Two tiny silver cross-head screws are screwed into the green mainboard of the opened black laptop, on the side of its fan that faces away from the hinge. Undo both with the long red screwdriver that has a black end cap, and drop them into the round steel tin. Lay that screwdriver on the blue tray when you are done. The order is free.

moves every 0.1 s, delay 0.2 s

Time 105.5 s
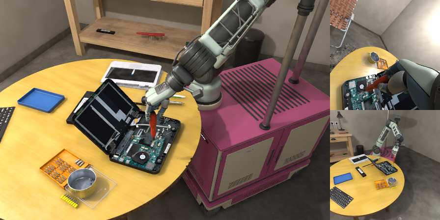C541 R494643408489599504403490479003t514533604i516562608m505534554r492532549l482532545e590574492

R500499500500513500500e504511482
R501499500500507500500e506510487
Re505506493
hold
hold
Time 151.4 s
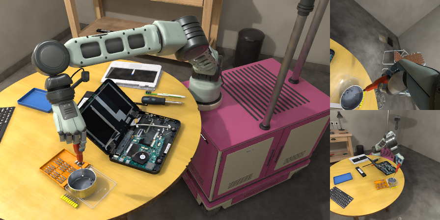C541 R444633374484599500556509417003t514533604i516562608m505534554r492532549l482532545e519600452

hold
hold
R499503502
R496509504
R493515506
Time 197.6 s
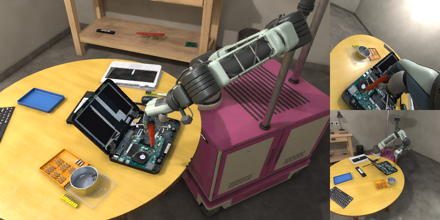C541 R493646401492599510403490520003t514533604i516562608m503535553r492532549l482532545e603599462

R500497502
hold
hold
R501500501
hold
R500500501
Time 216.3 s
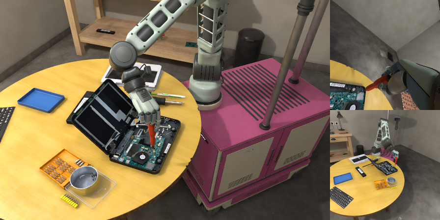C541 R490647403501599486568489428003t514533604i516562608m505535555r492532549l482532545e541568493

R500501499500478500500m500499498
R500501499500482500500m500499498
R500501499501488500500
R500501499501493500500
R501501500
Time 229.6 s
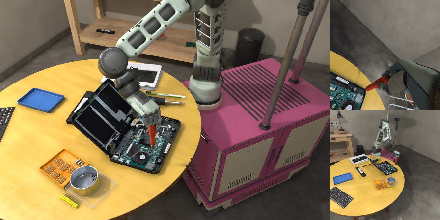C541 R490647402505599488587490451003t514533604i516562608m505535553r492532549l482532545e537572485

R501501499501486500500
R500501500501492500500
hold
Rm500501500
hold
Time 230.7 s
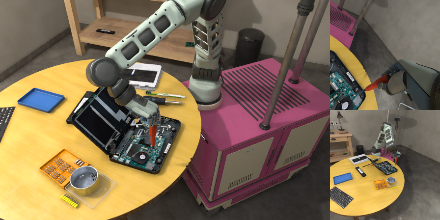C541 R490647402509599491598490483003t514533604i516562608m505534554r492532549l482532545e534577476

R501491502500504499500e507500499
R501491502500510500500e512497502
R501489502500522500500e523493507
R502484503500537500500e530484523
R503481504500547500500
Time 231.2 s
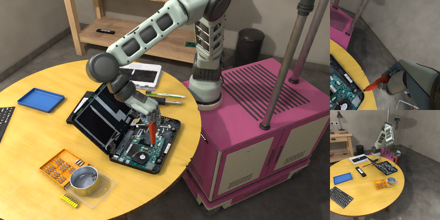C541 R490643402508599490597489476002t514533604i516562608m505534553r492532549l482532545e538577475

R502482505499549500500
R503485505499548500500
R504487504500547501500e514480561
R504490502500542501500e506485556
R503493501500534501500e500491542
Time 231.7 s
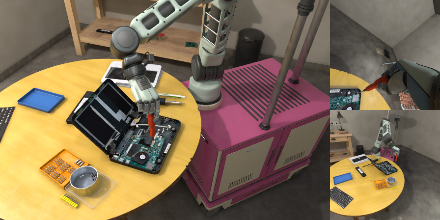C541 R491636403499599487549489414002t514533604i516562608m505534553r492532549l482532545e552566496

R503496501500527501500
R503497500500525501500
R503498500500525500500
R503499499499524500500
R503500499499524500500
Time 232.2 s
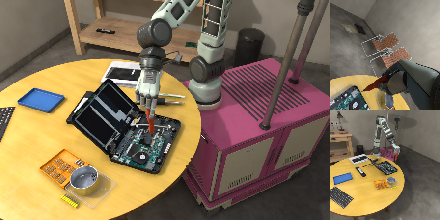C541 R491633404491599491489490401002t514533604i516562608m505533553r492532549l482532545e553561517

R503500498500524500500e544506478
R504500498500526500500e554511469
R503504499500533500500e565520457
R503508498500540500500e568530446
R503511497501546500500e560537440
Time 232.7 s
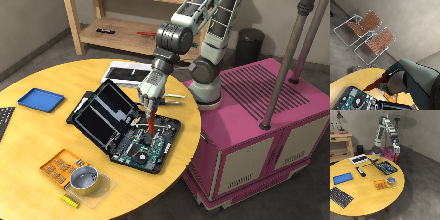C541 R492633404488599495446489416002t514533604i516562608m505533553r492532549l482532545e569563511

R502510498501539500500e539533451
R501506499500521501500e518518473
Re504505492
R500499501500501500500
hold
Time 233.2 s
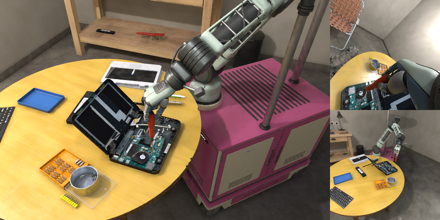C541 R493638403487599504407489466002t514533604i516562608m505533553r492532549l482532545e594578487

hold
R501499501e495496505
Re490492509
Re487491510
R501500500500504500500
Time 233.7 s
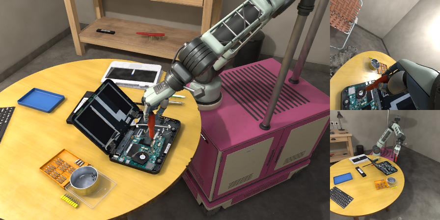C541 R493638403487599504406489466002t514533604i516562608m505533553r492532549l482532545e594578487

R501503499500511500500e507509486
R502507498500520500500e510516475
R500510498499530500500e512526461
R500510498500531500500e515534455
R501508498500525500500e513532460
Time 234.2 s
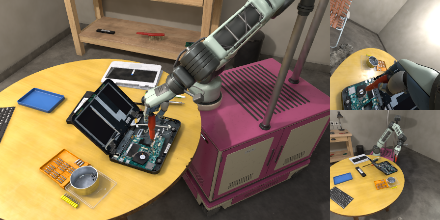C541 R493640402488599506402489482002t514533604i516562608m505533553r492532549l482532545e594579484

R501505499500516500500e507522474
R500502500500509500500
hold
R500499501500501500500
hold
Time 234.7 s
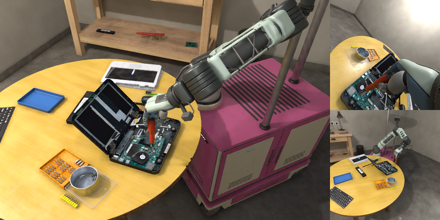C541 R493644401491599510403489521002t514533604i516562608m505533553r492532549l482532545e599592467

hold
R501498501
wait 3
R500500502
R500502502
R500503502
R501503502
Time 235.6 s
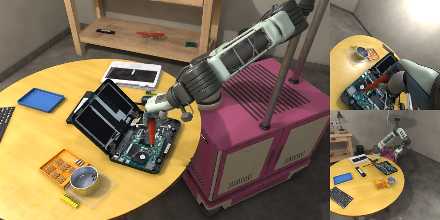C541 R493644401491599510403489522002t514533604i516562608m505533553r492532549l482532545e599593467

R501502502
R500502501
hold
hold
hold
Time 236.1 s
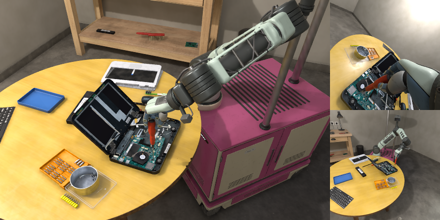C541 R493646402491599510403489522002t514533604i516562608m505533553r492532549l482532545e599593466

hold
R501499500
hold
hold
R500500501
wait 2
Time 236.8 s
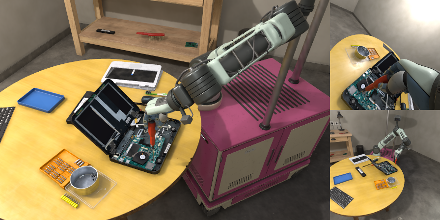C541 R493646401491599510403489522002t514533604i516562608m505533553r492532549l482532545e599593466

hold
R501500501
hold
hold
hold
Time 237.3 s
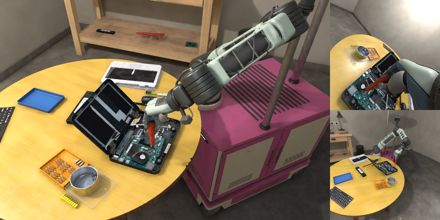C541 R493646401491599510403489522002t514533604i516562608m505533553r492532549l482532545e599593466

hold
R500500501
hold
R500500501500499500500
R501500501500496500500
R501500502500491500500
R500500502499485500500
R500500503499480499500
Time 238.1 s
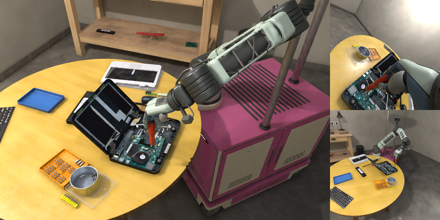C541 R493646401491599509402489518002t514533604i516562608m505533553r492532549l482532545e599593467

R501501503500477500500
R501501502500484500500e490481523
R501500502500490500500m500501501e487484519
R500500502500485500500
R500500503500477500500m500501502
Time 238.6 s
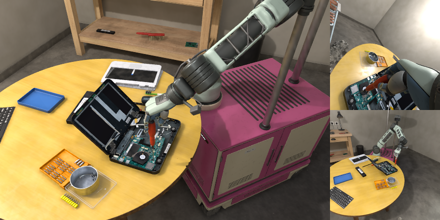C541 R493647402489599506401489487002t514533604i516562608m505533553r492532549l482532545e596583479

R500500504500474500500
R500500503499473500500
R500500503499473500500
R500500503500474500500m500499498
R500501503500474499500m500498497
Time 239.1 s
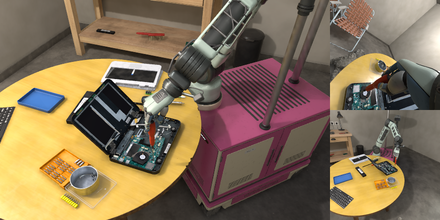C541 R493647403487599500416489446003t514533604i516562608m505535555r492532549l482532545e582570496

R499501503500474499500
R499500502500473500500m500499497
R499500502500473500500
R499500503500474500500m499501500
R499500502500473500500
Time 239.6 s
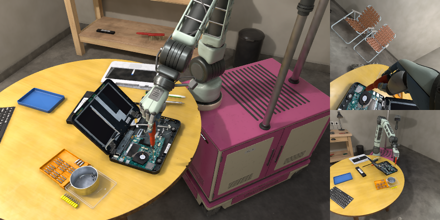C541 R492647404488599495452490413002t514533604i516562608m505533552r492532549l482532545e556562513

R498501501500473500500
R498501500500473499500
R499501500500474499500
R499501500500474499500m501500502
R499501499500473500500m502500503
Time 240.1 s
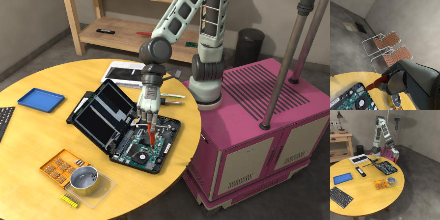C541 R491647404492599490498490401002t514533604i516562608m504534552r492532549l482532545e548562514

R498501499500473500500m502500504
R498501499500473499500m501501504e489507474
R498501499500474499500m500501502
R498501499500473500500m499501499
R499501498500473500500
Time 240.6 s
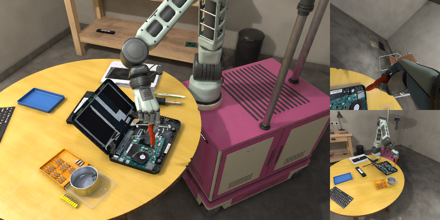C541 R491647404498599487545489411003t514533604i516562608m506534556r492532549l482532545e545564503

R499501498501473499500m498499496e485511473
R499501498501474499500m498499496
R499501499500476500500
R500501498500479500500m499499497
R500502499501485500500m501499499
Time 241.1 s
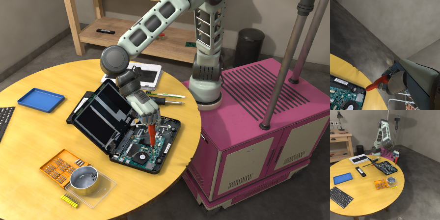C541 R490647403504599488582489443003t514533604i516562608m504534553r492532549l482532545e538570489

R501501500501491499500m502499501
R501501500500495499500
hold
Rm500502502
R501501500501500500500m499502503
